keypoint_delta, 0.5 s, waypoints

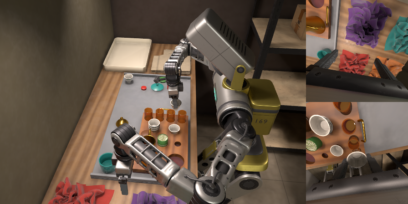R 115 900 1061, 15 99 -1, 10 -1 99, 56. L -89 811 554, 0 100 0, -10 0 -99, 110. Base. Camera 1063, 0 65 76, 100 0 0

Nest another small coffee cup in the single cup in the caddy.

R491547413500499505499500494 L500500500 B500500500
